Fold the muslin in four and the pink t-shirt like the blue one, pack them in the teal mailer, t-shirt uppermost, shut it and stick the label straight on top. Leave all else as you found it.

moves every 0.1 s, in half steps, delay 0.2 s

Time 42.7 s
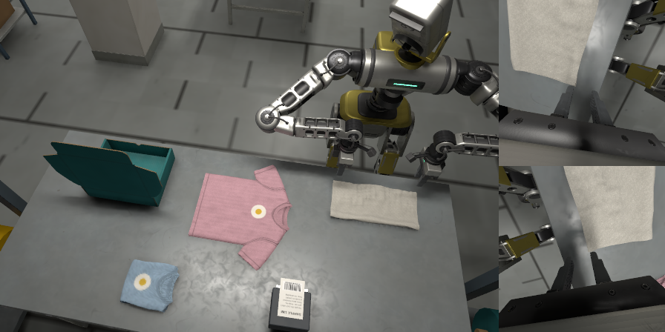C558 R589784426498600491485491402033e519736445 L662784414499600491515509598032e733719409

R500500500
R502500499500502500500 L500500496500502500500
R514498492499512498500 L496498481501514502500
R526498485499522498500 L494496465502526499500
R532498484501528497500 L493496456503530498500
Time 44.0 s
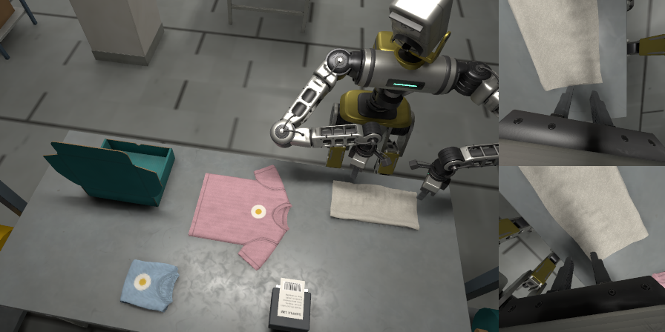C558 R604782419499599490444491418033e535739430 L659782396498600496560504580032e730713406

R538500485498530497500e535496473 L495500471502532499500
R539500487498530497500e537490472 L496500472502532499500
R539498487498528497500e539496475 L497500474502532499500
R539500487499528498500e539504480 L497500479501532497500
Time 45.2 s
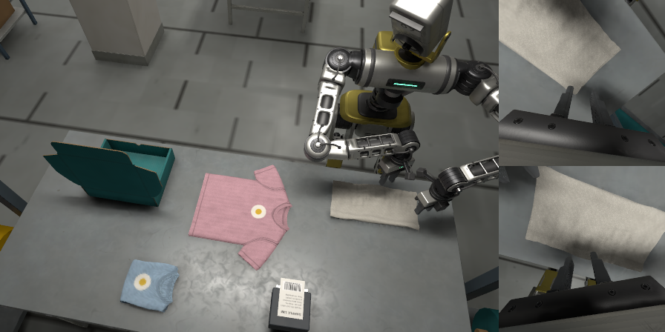C558 R631783411498599489406494465033e561738417 L655783381500600500596500529032e723712402

R559514490498526497500 L491514489500522500500
R554514490495526496500 L491516489500522500500
R550516490497524495500 L491516492500524500500
R543518491498524497500 L492518493498524501500
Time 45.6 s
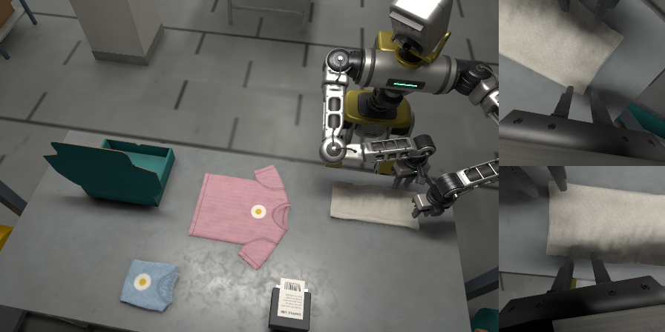C558 R644786408498599487401496485033e574741416 L654786379500600501599500512032e720713400

R536518491498526497500 L493518492498522501500
R527518494498526497500 L495518496500522500500
R516518496496524498500 L496518498500522500500
R506520499496514498500 L499520498500514500500
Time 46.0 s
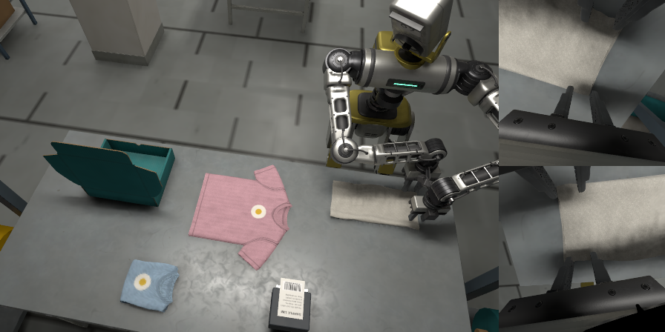C558 R655790406498599485400499506033e585744419 L652790377500600500600500493032e717715399

R503522501499506498500 L500522500
R499524498 L500524500
R500524500e498502501 L500524500
R500516500 L500514500
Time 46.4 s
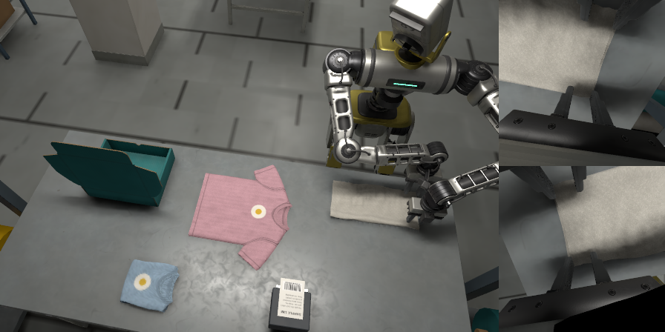C558 R656795405497599484401500516033e586747420 L651795376500600500599500484032e716718399

hold
hold
R499502503 L500504500
R500508504 L500510500
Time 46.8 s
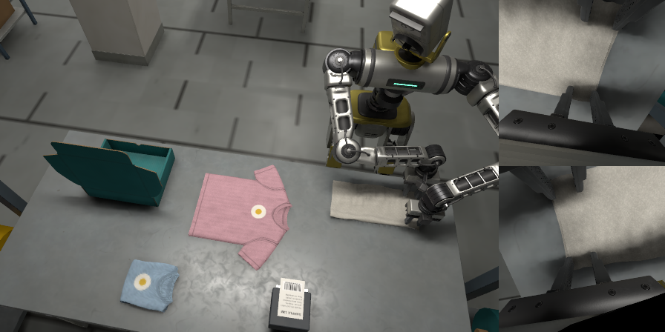C558 R656797405497599484401500516033e586746420 L651797376500600500599500484032e716719399

R500510504500498500500 L500512500
R500510504 L500510500
L500506500
hold
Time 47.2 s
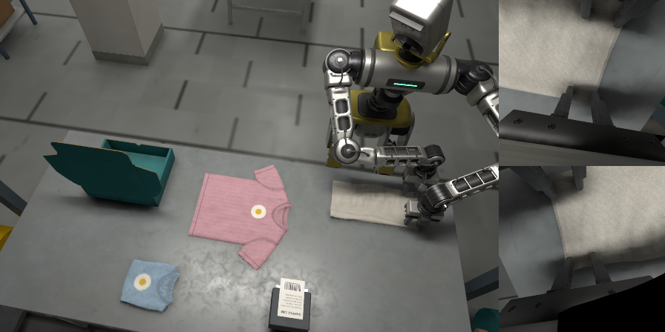C558 R656799406498599484401500515033e585747421 L651799376500600500599500484032e715720399

hold
R500502500 L500502500
R500504500 L500504500
R500506500
R501508497
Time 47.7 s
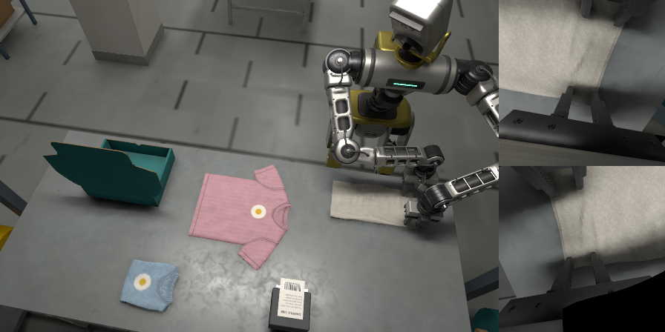C558 R656800406498599484401500515033e585748421 L651800377500600500599500484032e715720399

R501508497 L500504500
R499510498
R499508498
L502504499
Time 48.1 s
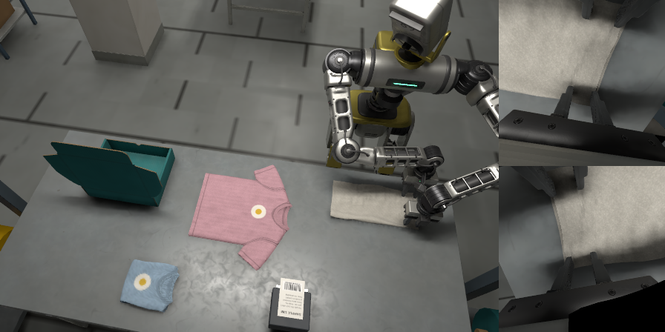C558 R656800406498599484401500515033e585748421 L651800377500600500599500484032e715720399

R499506498
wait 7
R499508498500500500497 L502504499500500500497
hold
hold
R499506498
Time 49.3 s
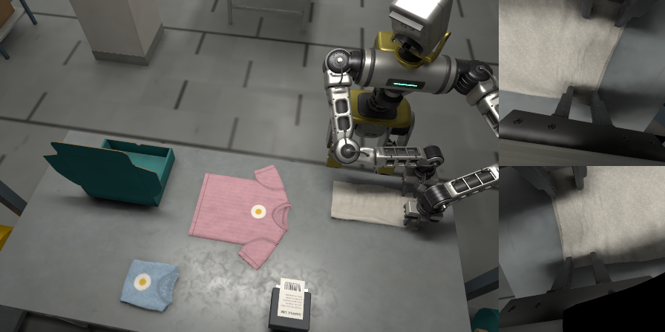C558 R656800406498599484401500515030e585748421 L651801377500600500599500484029e715721399

R499506498500500500495 L500504500500500500496
hold
hold
R499508498
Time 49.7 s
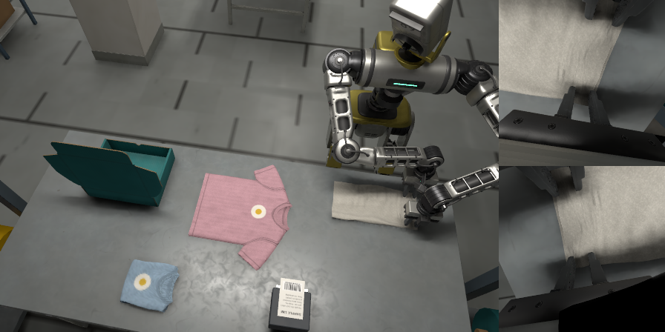C558 R656800406498599484401500515025e585748421 L651801377500600500599500484025e715721399

R499508498501500502496 L500502500500498500496
L500504500
hold
R497506499
R497508499500500500495 L502504499500500500495
hold
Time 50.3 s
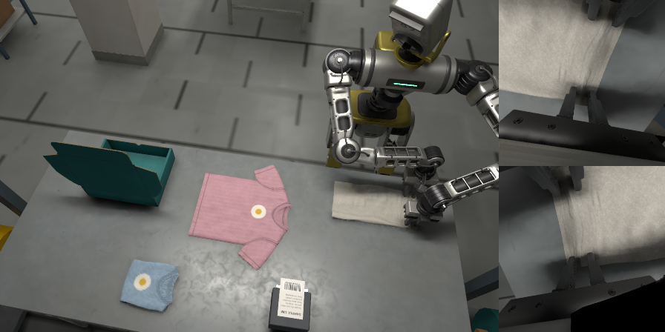C558 R656800406498599485401500515022e586748421 L651801377500600500599500485021e715721399

hold
L503506501
R497508499500502500496 L503506501502500499496
hold
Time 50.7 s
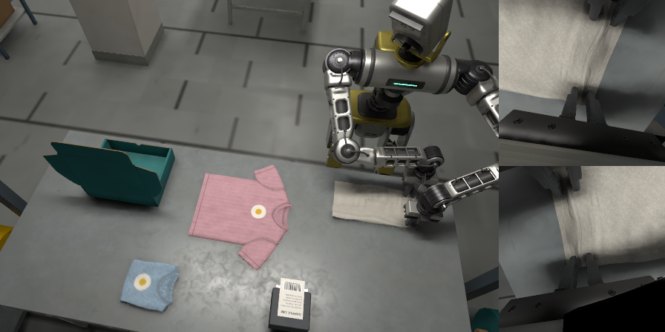C558 R656800406498599484401500515017e585748421 L651801377499600499599501485017e715721399

hold
hold
R498508501501500502496 L502506499500500500496
L502508499
hold
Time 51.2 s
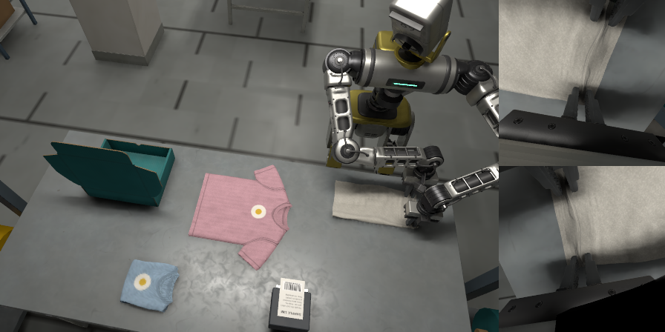C558 R656800406498599484401501515009e585748421 L651801377500600500599500485008e715721399

R497510499
R497510499500500500497 L502506499502500499497
R497508499
R497508499501500502505 L500506500499500498505
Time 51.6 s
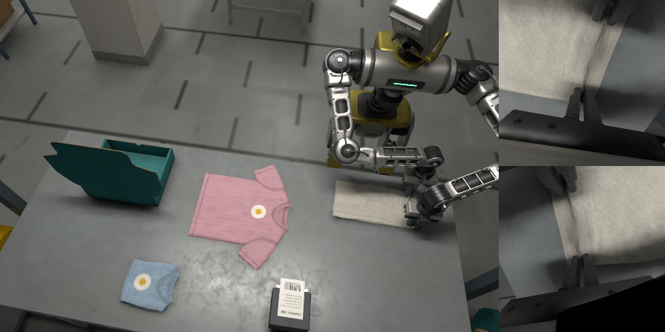C558 R656800406498599484401501515003e585748421 L651801377499600500599501485002e715721400

hold
R497508499501500502495 L501506502500500500495
hold
hold
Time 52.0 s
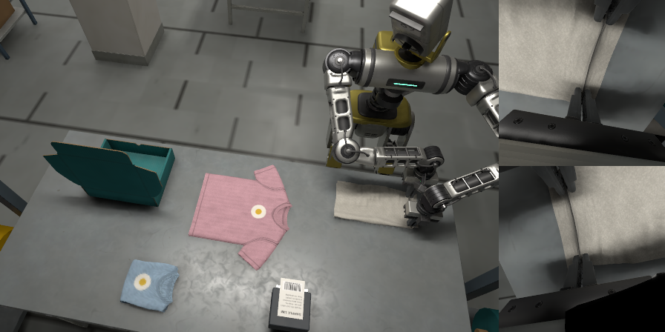C558 R656800406498599484401500515002e585748421 L651801377500600499599500485002e715721399

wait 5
R497508499500500500510
R498506501500500500509
hold
hold
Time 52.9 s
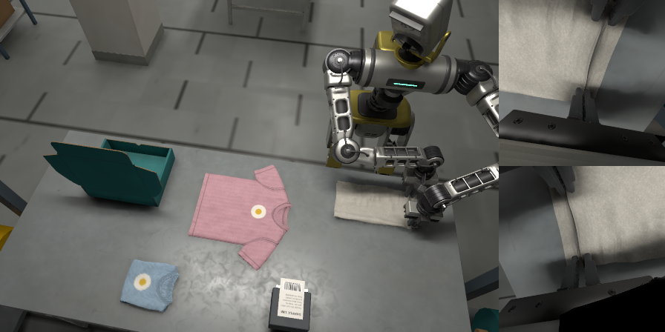C558 R656800406498599484401501515011e585748421 L651801377500600499599500485002e715721399

hold
hold
R497506499501500502511
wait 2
R498504501
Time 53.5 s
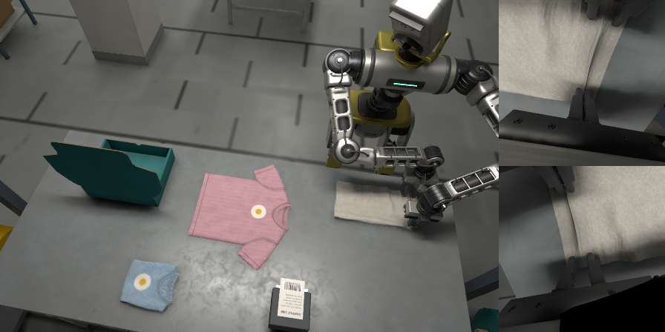C558 R656800406498599485401500515022e585748421 L651801377500600499599500485002e715721399

R498504501500500500510
hold
hold
hold
hold
